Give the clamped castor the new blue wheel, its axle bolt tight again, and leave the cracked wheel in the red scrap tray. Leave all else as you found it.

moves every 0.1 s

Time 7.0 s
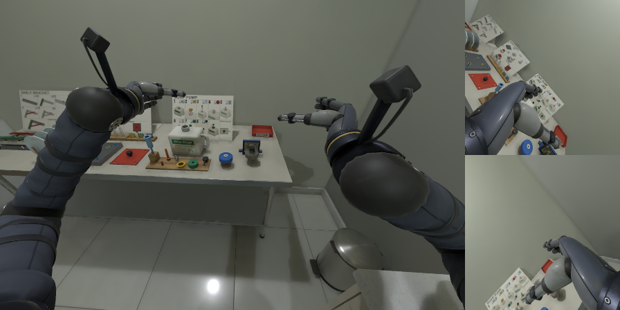C536 R541531337451510587586487550096t515488623i521606624m504606625r487607622l472604602e609573284 L455528368563517576577499436096t515512623i521394624m504394625r487393622l472396602e390577301 E512536

hold
E490507
E464525
E433547
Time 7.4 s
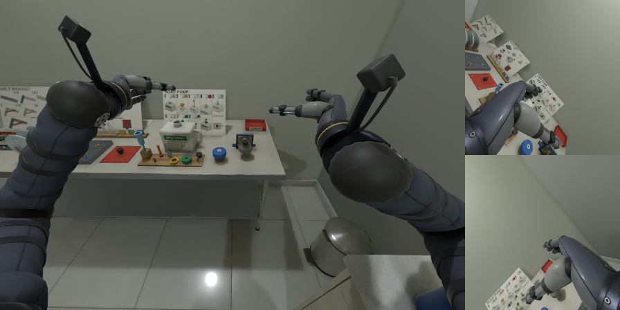C538 R536530339448510585584487553096t515488623i521606624m504606625r487607622l472604602e606573289 L449527366560517578580499440096t515512623i521394624m504394625r487393622l472396602e387577296 E509538

E410563
E407565
E427551
hold
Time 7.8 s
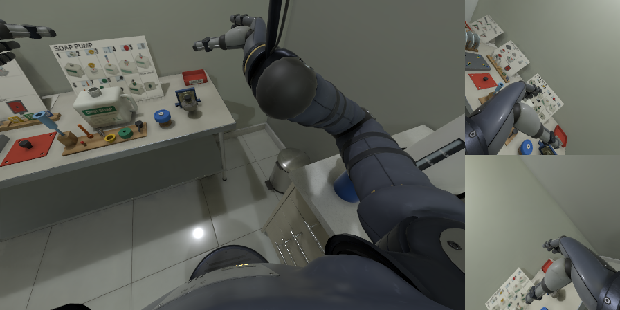C553 R491524347419510558556487582096t515488623i521606624m504606625r487607622l472604602e575567329 L399522339525517595597499475096t515512623i521394624m504394625r487393622l472396602e370571250 E486554

hold
hold
hold
hold
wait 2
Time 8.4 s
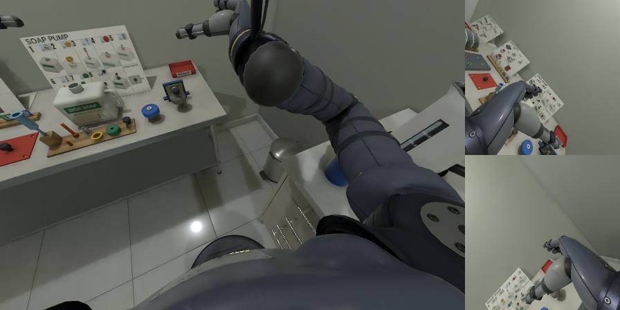C555 R486524347417510555553487584096t515488623i521606624m504606625r487607622l472604602e571567332 L395521335521517596598499479096t515512623i521394624m504394625r487393622l472396602e369571245 E484555

R500498500 L500498500
R500493500e500493500 L500493500e500493500
R500485500e500485500 L500485500e500485499
R501478499e500478500 L500478499e500479500
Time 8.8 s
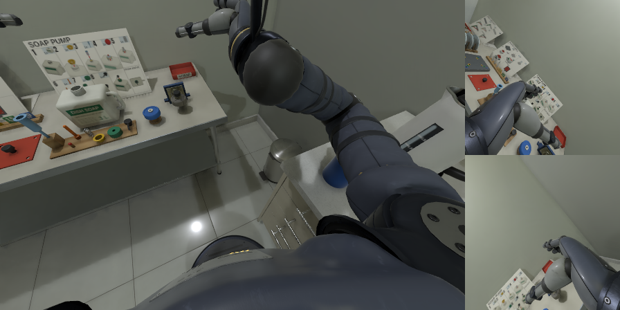C555 R486524347417510555553487584096t515488623i521606624m504606625r487607622l472604602e571568332 L395521335521517596598499479096t515512623i521394624m504394625r487393622l472396602e369572245 E484555

R501473499e498476501 L501473499e500477504
R500476500e498478501 L501476500e500478503
R500481501e500481500 L500481501e500481500
R500482500e501481500 L500482500e500482499
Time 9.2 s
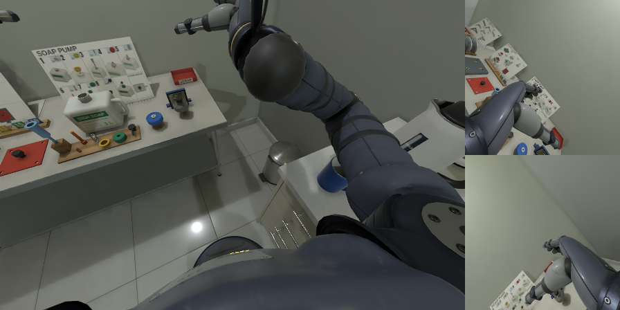C555 R486522347417510555553487584096t515488623i521606624m504606625r487607622l472604602e570566332 L395519335521517596598499479096t515512623i521394624m504394625r487393622l472396602e369570246 E484555

R500480499e500480500 L500480499e500480500
R500480499e500481500 L500480499e500480500
R500484500e501483499 L500483500e500482498
R500490501e503488498 L500490500e500487495
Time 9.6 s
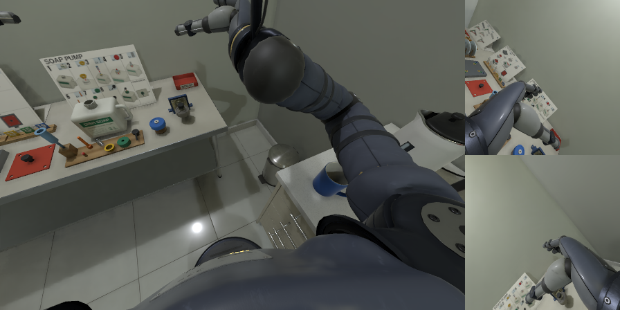C555 R486523347417510555553487584096t515488623i521606624m504606625r487607622l472604602e570567332 L395520335521517596598499479096t515512623i521394624m504394625r487393622l472396602e369571246 E484555

hold
hold
hold
hold
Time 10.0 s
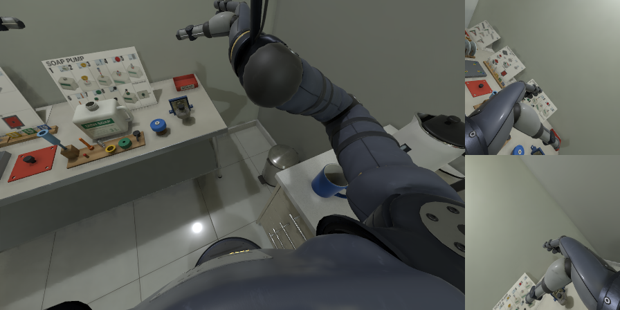C555 R486524347417510555553487584096t515488623i521606624m504606625r487607622l472604602e571567331 L395522335521517596598499479096t515512623i521394624m504394625r487393622l472396602e369571245 E484555

hold
B502500501
R500500499 B509500503
B519500507
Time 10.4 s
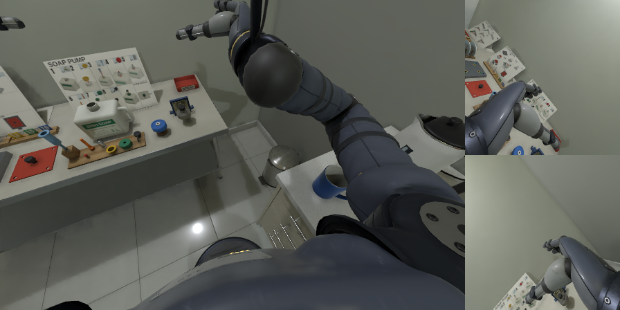C555 R486524347417510555553487584096t515488623i521606624m504606625r487607622l472604602e571567332 L395521335521517596598500479096t515512623i521394624m504394625r487393622l472396602e369571246 E484555

B529500511
B538501514
B547501517
B554501519
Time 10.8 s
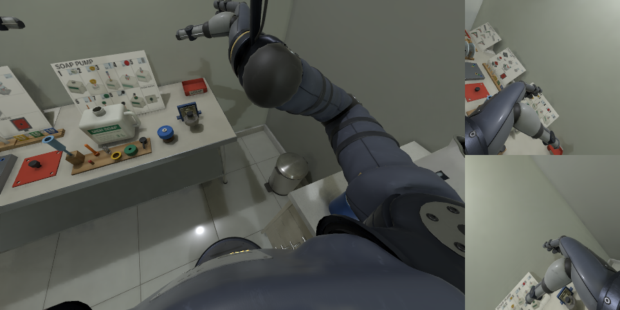C555 R486524347417510555553487584096t515488623i521606624m504606625r487607622l472604602e572567329 L395521335521517596598499479096t515512623i521394624m504394625r487393622l472396602e370571243 E484555

B559501521
B563501523
B567501524
B568502525
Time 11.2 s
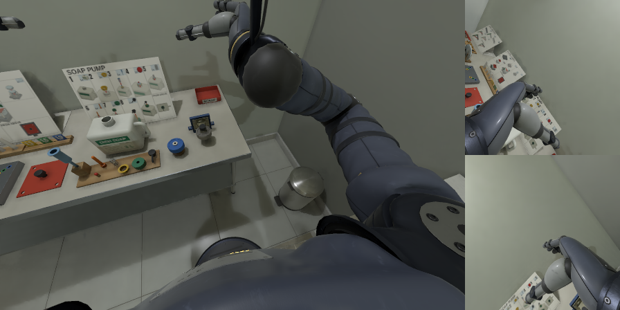C555 R486524347417510555553487584096t515488623i521606624m504606625r487607622l472604602e573567327 L395521335521517596598499479096t515512623i521394624m504394625r487393622l472396602e370571243 E484555

B568502526
L499500499 B566502523
B563501521
B558501520
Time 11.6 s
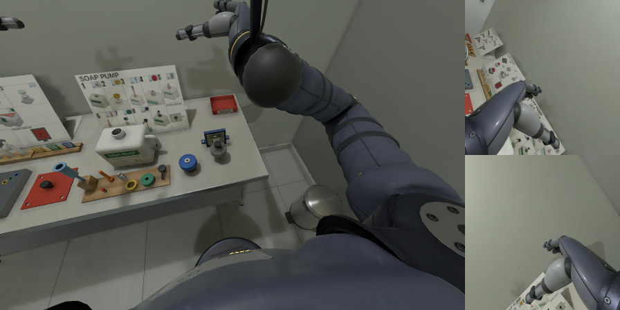C555 R486525347417510555553487584096t515488623i521606624m504606625r487607622l472604602e573567328 L395522335521517596598499479096t515512623i521394624m504394625r487393622l472396602e371571242 E484555

B552501519
B545501517
B537501513
B528501509
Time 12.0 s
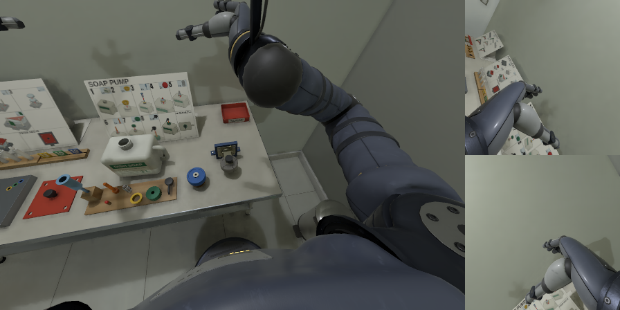C555 R486525347417510554553487584096t515488623i521606624m504606625r487607622l472604602e572567329 L395522335521517596598499479096t515512623i521394624m504394625r487393622l472396602e370571243 E484555

B518500505
hold
hold
R502498496
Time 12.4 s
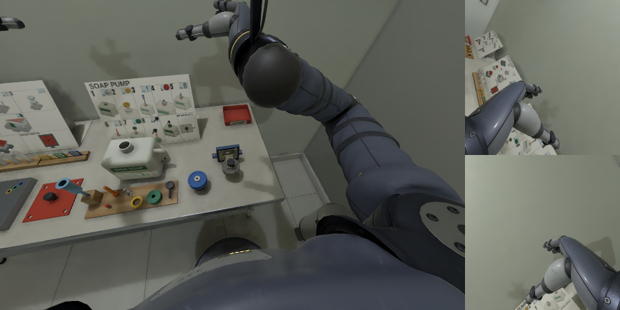C555 R486524347417510555553487584096t515488623i521606624m504606625r487607622l472604602e571567332 L395522335521517596598499479096t515512623i521394624m504394625r487393622l472396602e369571245 E484555

hold
hold
hold
hold
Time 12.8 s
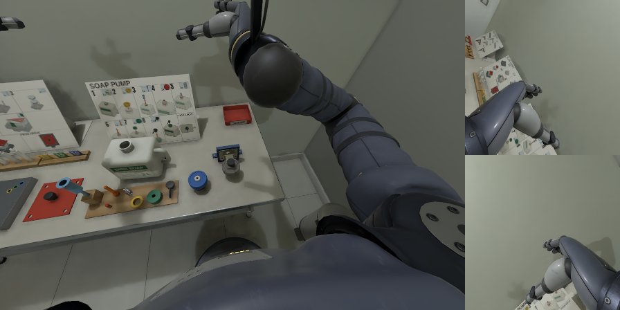C555 R486524347417510555553487584096t515488623i521606624m504606625r487607622l472604602e571567331 L395522335521517596598499479096t515512623i521394624m504394625r487393622l472396602e370571245 E484555

L501499499
hold
hold
hold
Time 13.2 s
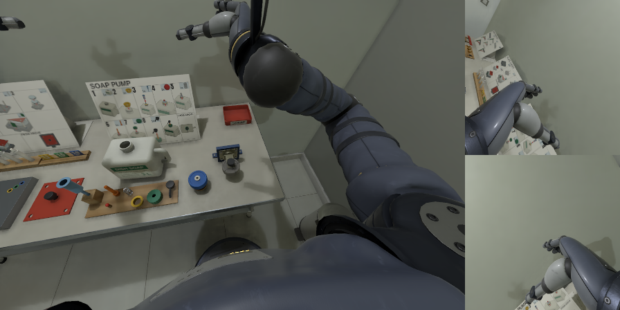C555 R486524347417510555553487584096t515488623i521606624m504606625r487607622l472604602e571567332 L395522335521517596598499479096t515512623i521394624m504394625r487393622l472396602e369571245 E484555

Lr500501500
Li501500500m501500500r500518501l500505503
Li502500500r501547490l503533506
Lm502500500r502563461l507560489
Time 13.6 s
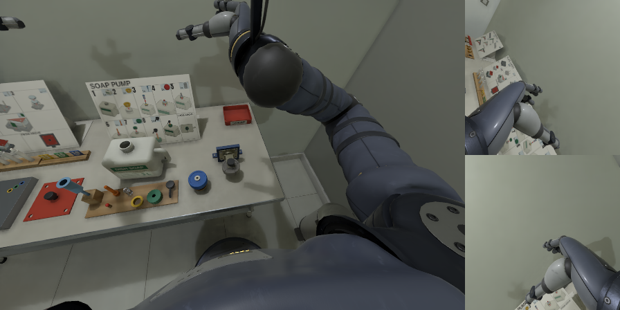C555 R486524347417510555553487584096t515488623i521606624m504606625r487607622l472604602e571567332 L395522335521517596598499479096t515512623i522395624m505394625r488427618l474416609e369571245 E484555

Li502500500r502545449l507558460
Lr501519457l502530454
Ll501506472
Lr501500494l500499489
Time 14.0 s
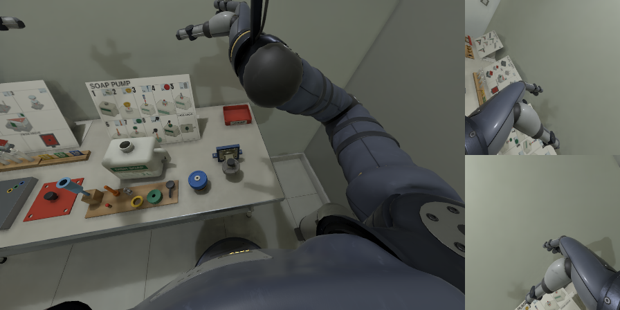C555 R486524347417510555553487584096t515488623i521606624m504606625r487607622l472604602e571567332 L395522335521517596598499479096t515512623i524395624m506394625r489460568l478461564e369571245 E484555

Lr501500498l501500496
Rr500499500 Lr500500498l500499497
Ri501500500m501500500r500482501l500495503 Ll501500498
Ri502500500r501452490l503467506
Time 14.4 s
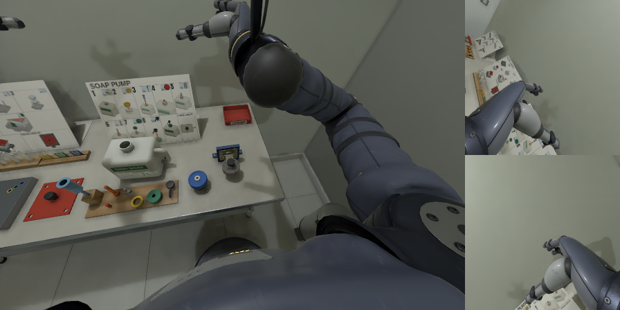C555 R486524347417510555553487584096t515488623i522605624m504606625r488596623l472601604e571567332 L395522335521517596598499479096t515512623i524395624m506394625r490460566l479461560e369571245 E484555

Rm502500500r502437461l507440489
Ri502500500r502455449l507442460
Rl502470454
Rr501498480l501494469
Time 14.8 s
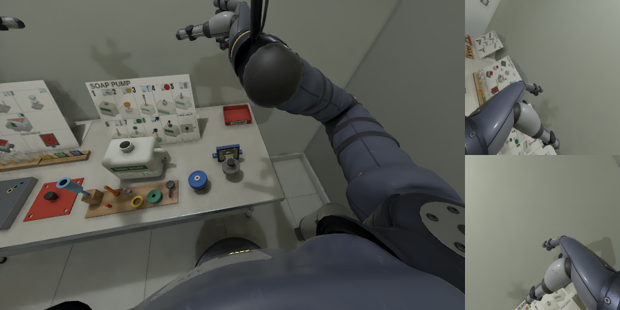C555 R486524347417510555553487584096t515488623i524605624m506606625r490540572l478538566e571567332 L395522335521517596598499479096t515512623i524395624m506394625r490460566l479461560e369571245 E484555

Rl501501491
Rr500500495l501500496
R500501500r500500498
R501503501499500498500
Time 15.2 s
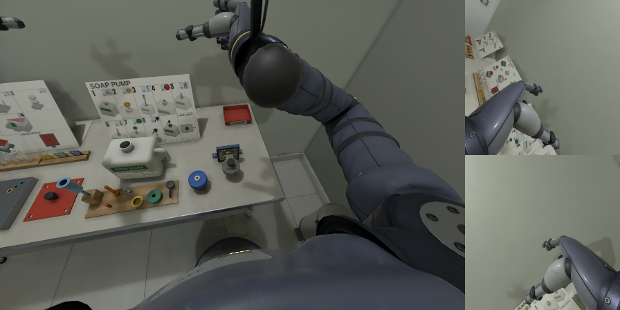C555 R486524347417510555553487584096t515488623i524605624m506606625r490540566l479539560e571567332 L395522335521517596598499479096t515512623i524395624m506394625r490460566l479461560e369571245 E484555

R502506503499500496500e501504498
R503508505498500494500e502507498
R504512506497500492500e505508498
R505516507497500489500e506509497
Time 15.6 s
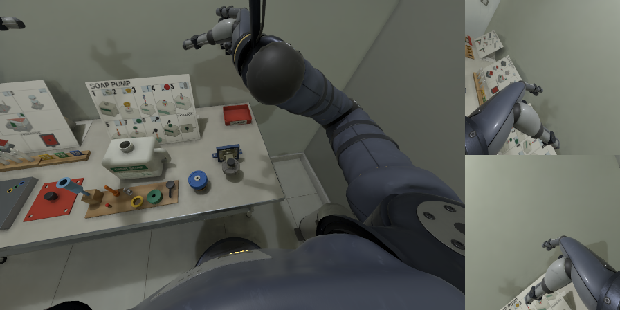C555 R488530349418521554552484584096t515488623i524605624m506606625r490540566l479539560e572570331 L395522335521517596598499479096t515512623i524395624m506394625r490460566l479461560e369571245 E484555

R506519507496499487500e506512496
R508522508496498485500e507514494
R510526508495497483500e510515493
R511529508494496482500e508516491
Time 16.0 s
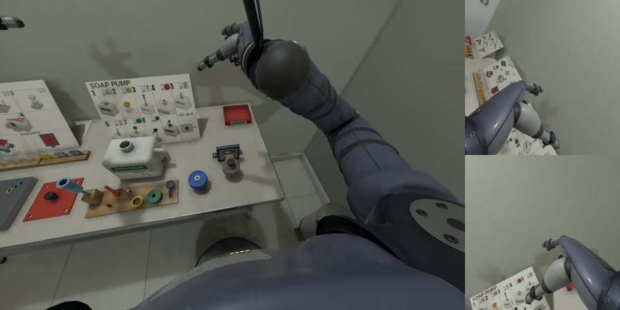C555 R492541352424543549544479587096t515488623i524605624m506606625r490540566l479539560e576575328 L395521335521517596598499479096t515512623i524395624m506394625r490460566l479461560e369571245 E484555

R513531507494495480500e509517490
R514534506494493479500e511517489
R516536504493492478500e512518488
R518537502493490478500e512518486
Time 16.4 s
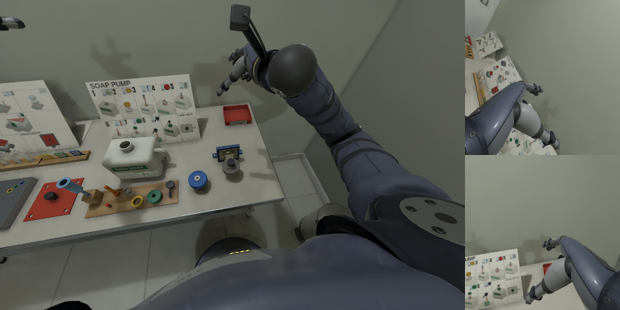C555 R497555354436567538529476593096t515488623i524605624m506606625r490540566l479539560e580583323 L395522335521517596598499479096t515512623i524395624m506394625r490460566l479461559e369571245 E484555

R521538499493487477500e514519484
R523538497493485477500e515519483
R524538495493483478500e516517482
R525538492494481478500e517516481
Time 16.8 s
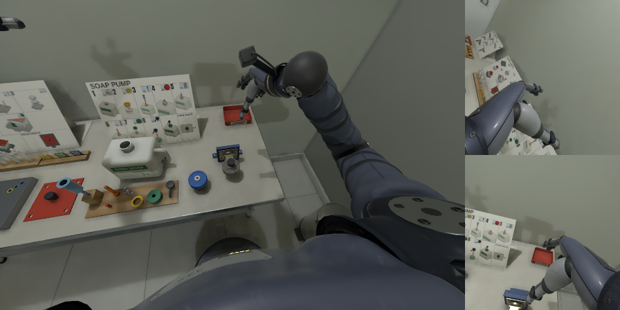C555 R509575352459590515496482598096t515488623i524605624m506606625r490540566l479539560e587591316 L395522335521517596598499479096t515512623i524395624m506394625r490460566l479461560e369571245 E484555

R527536490494478479500e517516479
R529534488494476480500e517515478
R530533486495475482500e517513477
R530530484496474484500e518511476
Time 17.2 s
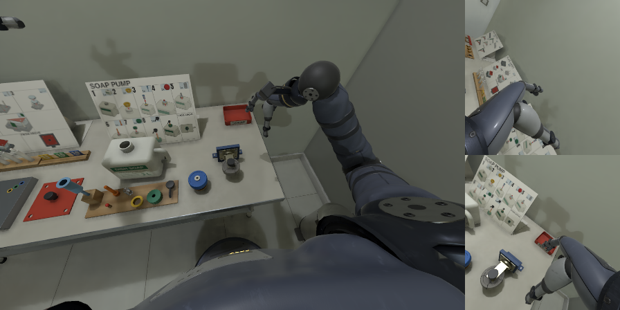C555 R523590346484599497458496591096t515488623i524605624m506606625r490540566l479539560e595598306 L395522335521517596598499479096t515512623i524395624m506394625r490460566l479461560e369571245 E484555

R530527483496472486500e518509476
R531524483497471488500e518507475
R530522482498471490500e518506475
R530519482499470492500e518504475
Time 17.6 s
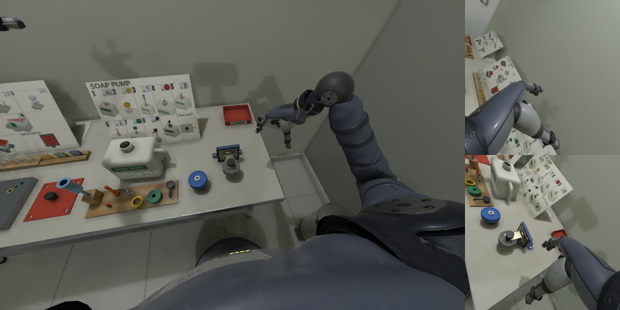C555 R537600338504600491424509564096t515488623i524605624m506606625r490540566l479539560e603601295 L395522335521517596598499479096t515512623i524395624m506394625r490460566l479461560e369571245 E484555

R529516482500470494500e517502476
R527513483501471496500e517500477
R526511484502471498500e516498477
R524508485503471499500e515496479
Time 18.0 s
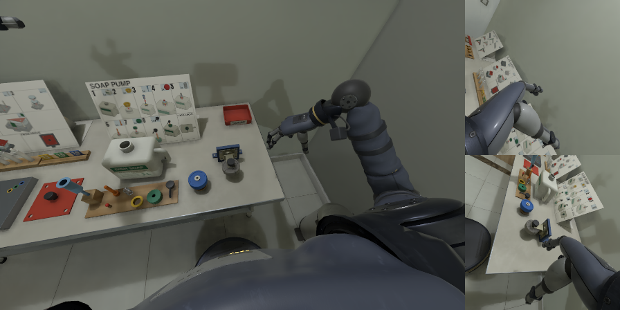C555 R549606331511599497404511526096t515488623i524605624m506606625r490540566l479539560e610602284 L395522335521517596598499479096t515512623i524395624m506394625r490460566l479461560e369571245 E484555

R522506485504472501500e515495479
R520504486505474502500e514494481
R518502488505475503500e513493482
R516500489505476503500e512492485
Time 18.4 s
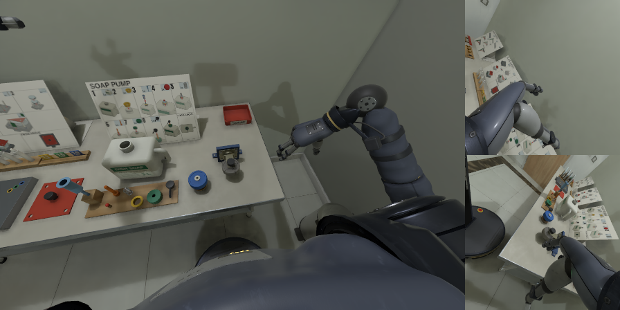C555 R557607325506599509401507488096t515488623i524605624m506606625r490540566l479539560e616600276 L395522335521517596598499479096t515512623i524395624m506394625r490460566l479461559e369571245 E484555

R514499490506478504500e511491485
R513498491506480505500e511491486
R511497491506481505500e510491488
R509497492506483505500e508492490
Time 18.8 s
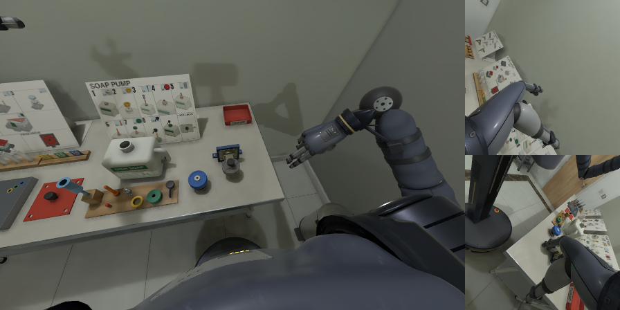C555 R562606322495598519409503459096t515488623i524605624m506606625r490540566l479539560e621596269 L395521335521517596598499479096t515512623i524395624m506394625r490460566l479461560e369571245 E484555

R507496494506485505500e507492491
R506496495505486505500e506492493
R504496495504488504500e506492494
R504497496504490503500e505493495
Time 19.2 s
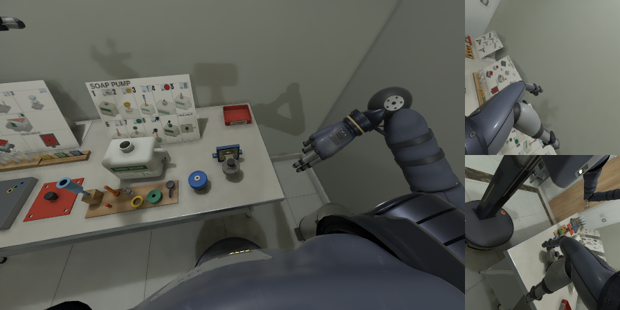C555 R564604320484596523417500444096t515488623i524605624m506606625r490540566l479539560e623593266 L395522335521517596598499479096t515512623i524395624m506394625r490460566l479461559e369571245 E484555

R503497497504492503500e504495496
R502497498503494503500
R501498498501496502500e502497498
R501499499501498501500
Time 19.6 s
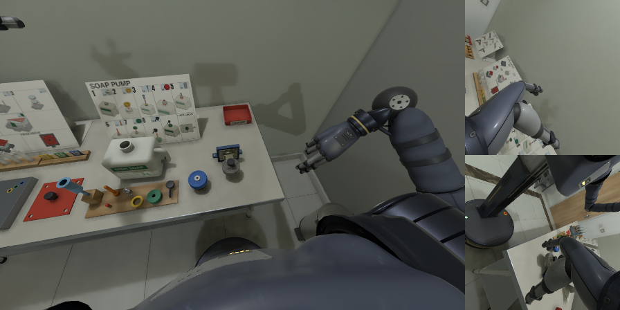C555 R565603319478594526423500436096t515488623i524605624m506606625r490540566l479539560e625591264 L395522335521517596598499479096t515512623i524395624m506394625r490460566l479461560e369571245 E484555

hold
hold
L512509500497503504500t500497501i500506501m500503500
L524519500494507507500t500489501i500515501m500512500
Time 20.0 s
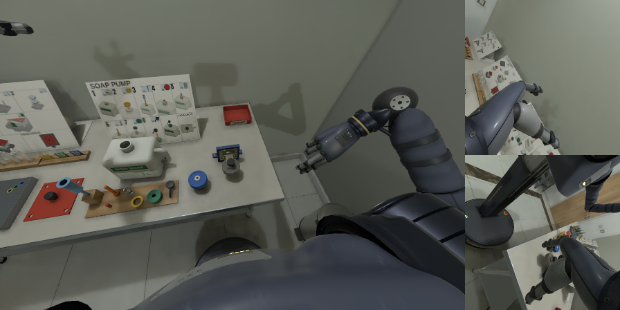C555 R565603319478594526423500436096t515488623i524605624m506606625r490540566l479539560e625591264 L399524335523521595597502476096t515511623i524399625m506396625r490460566l479461559e370571245 E484555

L532525499493510509500t500488501i500514501m500512500
L535527499492511511500t500488500i500511500m500512500
L536528499492511512500t500489500i500511500m500512500
L536529500491511511500t500488500i500504500m500512500e502502505
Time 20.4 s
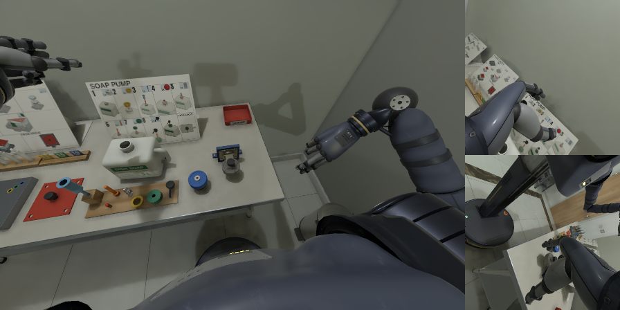C555 R565603319478594526423500436096t515488623i524605624m506606625r490540566l479539560e625591264 L412535334532534588592513462070t515497624i524413626m506410625r490460566l479461559e370574245 E484555

L537529500491511511500t500493500i500504500m500505500e503502508
L537529500491511511500t500495500i500503500m500504500e505503512
L537529500491511511500t500496500
L537528500491511511500t501481498i499510499m500510498r500499498l500499498
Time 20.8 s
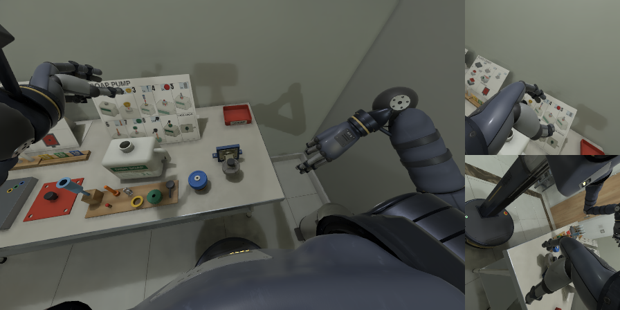C555 R565603319478594526423500436096t515488623i524605624m506606625r490540566l479539560e625591264 L431550334539553575580522444054t515487624i524419626m506418625r490460566l479461559e373575251 E484555

L537528500491511511500t500495500i500503500m500503500r500499500l500499500
L537529500492511511500t500504500i500498500m500499500r500500501l500500501
L537529500492511511500t499510501
L538528500491511511500e514503524
